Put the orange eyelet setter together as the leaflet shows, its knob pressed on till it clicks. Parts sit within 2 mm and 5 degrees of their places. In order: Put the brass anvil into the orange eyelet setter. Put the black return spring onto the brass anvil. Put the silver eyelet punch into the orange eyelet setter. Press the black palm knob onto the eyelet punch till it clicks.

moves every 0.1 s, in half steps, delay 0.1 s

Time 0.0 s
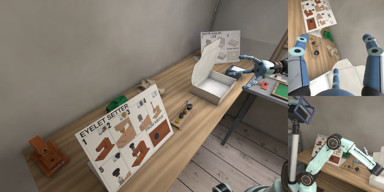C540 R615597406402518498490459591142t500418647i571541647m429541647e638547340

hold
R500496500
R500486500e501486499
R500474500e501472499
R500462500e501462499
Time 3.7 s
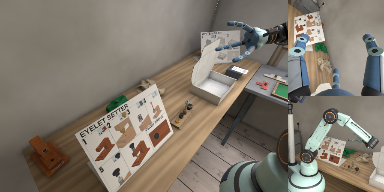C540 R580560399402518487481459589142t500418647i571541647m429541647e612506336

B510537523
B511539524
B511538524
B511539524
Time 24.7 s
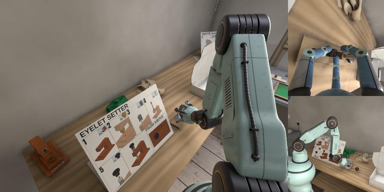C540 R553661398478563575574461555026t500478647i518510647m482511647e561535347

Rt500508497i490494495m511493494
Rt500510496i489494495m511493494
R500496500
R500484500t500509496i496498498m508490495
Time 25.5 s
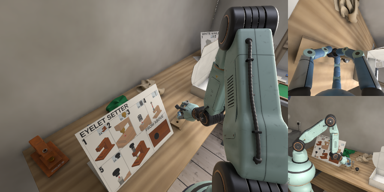C540 R553654398475563574572461557015t500480645i507504642m486512646e561528342

R482430484498480501500m508487494
R468416477498476501500
R458410473498476501500
R449410468496476502500
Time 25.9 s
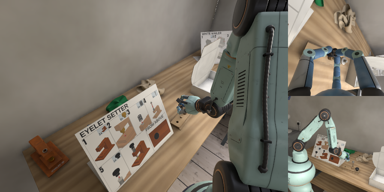C540 R546636393464563569562461568014t500480645i506504640m486512646e559513327

R444416466496474502500t500510496m507486494
R438418463496474502500
R431422462496476502500
R429426461496476500500
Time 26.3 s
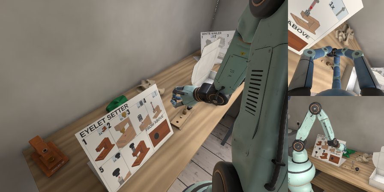C540 R533618385452565560549463579014t500480646i506504640m486511646e552502307

R424428461496474500500
R420432461496474502500
R416440462496474502500
R412444464496474500500
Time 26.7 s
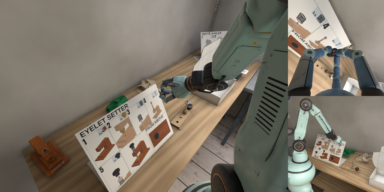C540 R515604376443566548534465587014t500480646i506504640m486511646e547496289

R410448463496472500500
R408454464496472502500
R405462463494472502500m506486494
R399468463496470502500
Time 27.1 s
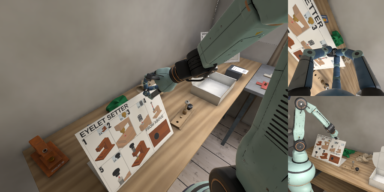C540 R495594367435568534516468593014t500479646i506504640m486511646e546495280

R397476464496470502500
R396484467496472502500
R396492467496470502500
R393500464497470503500
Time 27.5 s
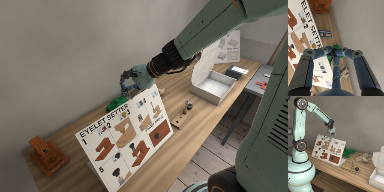C540 R476590360430569521498469595014t500479646i506504640m485510646e544495281

R395510465499470503500
R396518467499470503500
R396526467499472503500
R399534468499472503500
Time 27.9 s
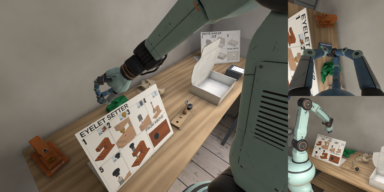C540 R451594351427568503476470592014t500479646i506504640m485510646e535498292

R401540467500472504500
R403548468500472504500
R407554466500474504500
R409558465502474506500
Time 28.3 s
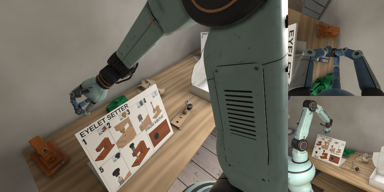C540 R430603344427567488458469586014t500479646i506504640m485510646e521505303

R411562465502474506500
R416568467502476506500
R420572467502478506500
R423576464502478506500
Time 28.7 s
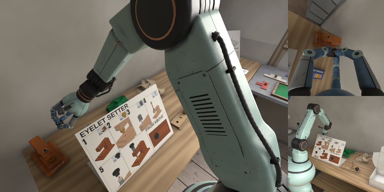C540 R412617337428565476444466576014t500479646i506504640m485510646e506517311

R425576463502478506500
R432572464502480506500
R441568469502482506500
R457552477502488506500
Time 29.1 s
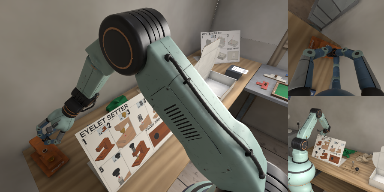C540 R397633329430564467435463566014t500479646i506504640m485510646e492531315

R471536482502492504500
R487518490
hold
hold
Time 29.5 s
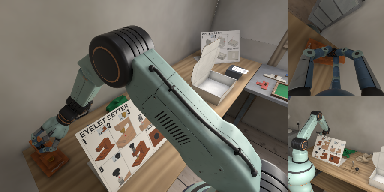C540 R394637327431563465433461563014t500479646i506504640m485510646e488536316

R500500500
R500502500
R502506504494500502500
R503510507491500504500
R502512506493500503500
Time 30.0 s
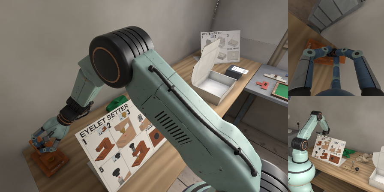C540 R394638327430561463433462564014t500479646i506504640m485510646e488538317

R501512502
R496510502
R494506502
R498504501
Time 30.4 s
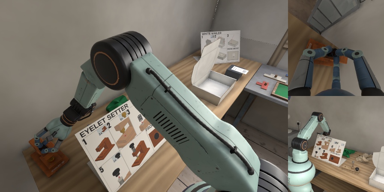C540 R394640328429560462434463565015t500479646i506504640m484510646e487540318

R502506499
hold
hold
hold
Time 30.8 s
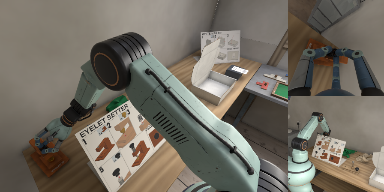C540 R394641328429560462434463565015t500479646i506504640m484511646e487540318

Rt500505498m504494497
R498500501t500499500m501500500
Rt500498500i502501500m498501500
Rt500496500i504502500m496501500
Rt500492500i513507503m491504500
Rt500490500i515508504m491504500
Rt500495501i514508505
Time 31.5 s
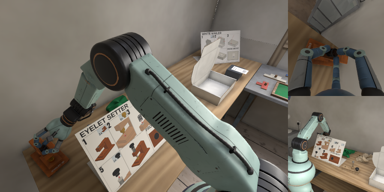C540 R394641328429560462434463565033t500471646i515509643m477514646e487540318

R502498499i510506504
R513488505
R525478513t500501500i503502501
R532472519499500498500
